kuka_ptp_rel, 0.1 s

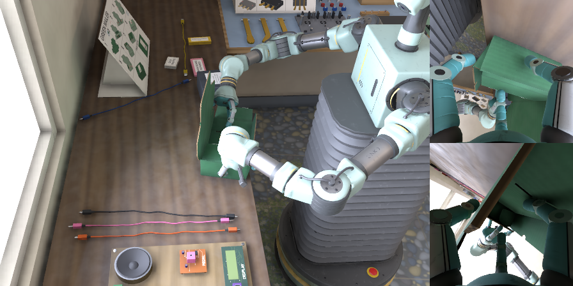R joints 51 39 -57 92 -94 56 21, 560 -57 853, 21 85 -49, -98 19 -10, 80, tips 0 -48 146, 41 24 147, -41 24 147. L joints 75 39 -75 85 -102 94 52, 521 133 866, -15 -51 -85, 75 50 -43, 86, tips 0 50 147, 48 -27 147, -41 -25 147. Torso joints 305. Base. Camera 691 1113 1892, -7 -72 -69, -100 7 3

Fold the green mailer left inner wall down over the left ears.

R: GRIP(103.1)
L: PTP_REL {A1 1.33, A2 -1.38, A3 -2.07, A4 -0.36, A5 -1.77, A6 1.80, A7 1.47}
L: GRIP(80.7)
L: SET_thumb({thumb_x 0.0, thumb_y -3.1, thumb_z -0.5})
L: SET_index({index_x -3.3, index_y 2.1, index_z -0.4})
L: SET_middle({middle_x 2.3, middle_y 1.5, middle_z -0.4})
